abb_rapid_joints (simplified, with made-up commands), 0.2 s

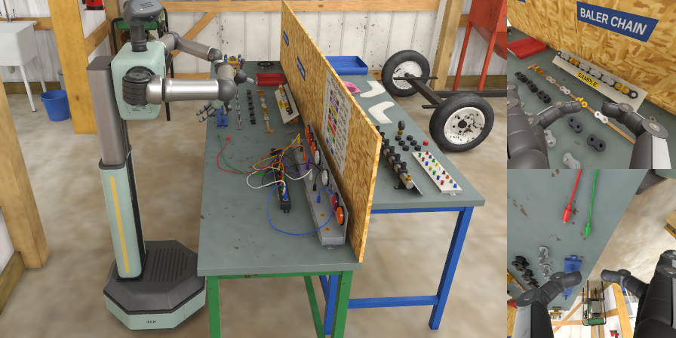R joints 84 -10 -92 85 -62 1 -16, 363 276 129, -16 43 -89, -94 -34 0, 25, tips 0 -22 129, 23 100 131, 0 20 131, -23 101 131. L joints 66 87 -77 125 -43 -63 -134, 562 517 227, 73 50 -47, 57 -82 1, 25, tips 0 23 129, 23 -102 129, 0 -20 131, -23 -103 129. Torso joints 822. Base. Camera 425 -1931 1057, 5 87 -49, 100 -5 0
T_ROB_R: MoveAbsJ [83.7,-10.4,-92.2,85.1,-62.1,1.0,-15.8], v10, fine, tool0;
T_ROB_R: g_MoveTo 25.2;
T_ROB_R: Set_thumb [0.0,-22.4,129.1];
T_ROB_R: Set_index [23.0,100.3,131.3];
T_ROB_R: Set_middle [0.0,20.4,130.6];
T_ROB_R: Set_ring [-23.0,100.6,131.0];
T_ROB_L: MoveAbsJ [65.6,86.9,-76.9,124.8,-42.9,-63.2,-133.5], v10, fine, tool0;
T_ROB_L: g_MoveTo 25.3;
T_ROB_L: Set_thumb [0.0,22.7,129.0];
T_ROB_L: Set_index [23.0,-102.3,129.3];
T_ROB_L: Set_middle [0.0,-20.3,130.5];
T_ROB_L: Set_ring [-23.0,-102.8,129.0];
Set_torso [822.3];
Set_base [0.0,0.0,0.0];

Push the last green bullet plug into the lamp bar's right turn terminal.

T_ROB_R: MoveAbsJ [79.1,-11.2,-95.1,80.3,-60.2,1.0,-15.9], v300, fine, tool0;
T_ROB_R: g_MoveTo 24.8;
T_ROB_R: Set_thumb [0.0,-22.6,129.2];
T_ROB_R: Set_index [23.0,102.9,128.9];
T_ROB_R: Set_middle [0.0,21.0,130.8];
T_ROB_R: Set_ring [-23.0,103.6,128.0];
T_ROB_L: g_MoveTo 25.4;
T_ROB_L: Set_thumb [0.0,23.0,129.2];
T_ROB_L: Set_index [23.0,-101.8,129.5];
T_ROB_L: Set_middle [0.0,-20.4,130.5];
T_ROB_L: Set_ring [-23.0,-102.9,128.7];
Set_base [0.0,0.1,0.0];
